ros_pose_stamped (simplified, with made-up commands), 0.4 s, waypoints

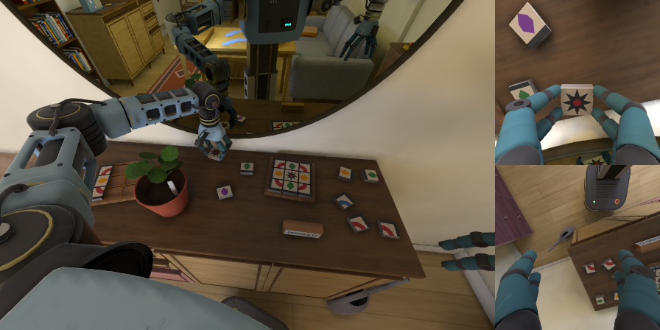R 365 -304 230, 0 0 -100, 0 100 0, 112, tips 19 -66 131, 19 66 131, -19 66 131, -19 -66 131. L 513 358 75, 0 1 -100, -9 100 1, 42, tips 19 28 131, 19 -30 131, -19 -30 131, -19 29 131. Base. Head 26 50. Camera 123 34 587, 57 29 -77, 44 -90 0
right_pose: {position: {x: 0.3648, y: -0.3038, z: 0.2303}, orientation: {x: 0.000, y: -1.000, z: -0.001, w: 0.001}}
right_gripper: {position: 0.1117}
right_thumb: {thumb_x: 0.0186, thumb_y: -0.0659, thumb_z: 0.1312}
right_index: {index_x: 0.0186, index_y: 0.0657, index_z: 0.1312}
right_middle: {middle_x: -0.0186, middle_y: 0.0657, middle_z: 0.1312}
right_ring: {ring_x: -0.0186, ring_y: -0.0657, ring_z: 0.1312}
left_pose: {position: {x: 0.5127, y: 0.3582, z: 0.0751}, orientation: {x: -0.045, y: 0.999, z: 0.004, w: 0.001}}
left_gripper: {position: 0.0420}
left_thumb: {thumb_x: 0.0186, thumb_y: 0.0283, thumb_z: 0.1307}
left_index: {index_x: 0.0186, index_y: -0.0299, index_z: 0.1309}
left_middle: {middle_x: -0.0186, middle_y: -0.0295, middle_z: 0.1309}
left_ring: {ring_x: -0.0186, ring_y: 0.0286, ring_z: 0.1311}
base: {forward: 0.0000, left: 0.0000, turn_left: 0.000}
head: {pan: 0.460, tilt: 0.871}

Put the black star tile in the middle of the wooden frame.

right_pose: {position: {x: 0.3645, y: -0.3035, z: 0.2305}, orientation: {x: 0.000, y: -1.000, z: -0.001, w: 0.002}}
left_pose: {position: {x: 0.4491, y: 0.4726, z: 0.1735}, orientation: {x: -0.139, y: 0.990, z: 0.034, w: -0.005}}
left_gripper: {position: 0.0273}
left_thumb: {thumb_x: 0.0186, thumb_y: 0.0182, thumb_z: 0.1286}
left_index: {index_x: 0.0186, index_y: -0.0133, index_z: 0.1270}
left_middle: {middle_x: -0.0186, middle_y: -0.0128, middle_z: 0.1272}
left_ring: {ring_x: -0.0186, ring_y: 0.0121, ring_z: 0.1271}
base: {forward: 0.0000, left: -0.0001, turn_left: 0.000}
